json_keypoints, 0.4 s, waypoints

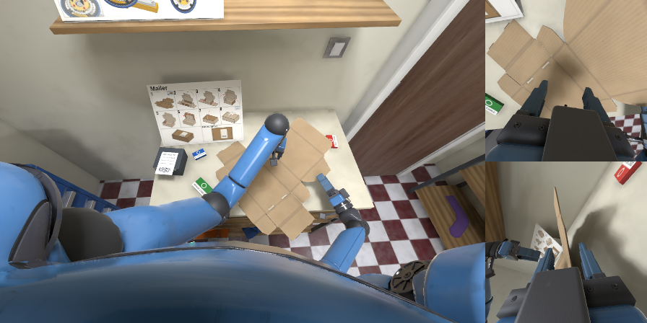R 483 -272 93, 85 52 -2, 30 -52 -80, 50. L 538 -37 149, 16 -2 -99, -10 -100 0, 70. Base. Head 8 60. Camera 104 22 825, 49 6 -87, 14 -99 1
{"right": {"points": [380.9, -335.0, 95.2, 472.7, -254.4, 121.3, 493.7, -290.4, 65.1]}, "left": {"points": [519.3, -35.1, 268.0, 533.7, -81.8, 149.5, 542.4, 7.8, 149.4]}, "base": [0.0, 0.0, 0.000], "head": [0.138, 1.048]}

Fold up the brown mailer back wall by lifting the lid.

{"right": {"points": [388.4, -327.5, 95.3, 485.8, -256.4, 106.4, 495.7, -273.5, 79.9]}, "left": {"points": [519.5, -35.2, 267.9, 533.8, -81.9, 149.4, 542.5, 7.7, 149.4]}, "head": [0.137, 1.048]}
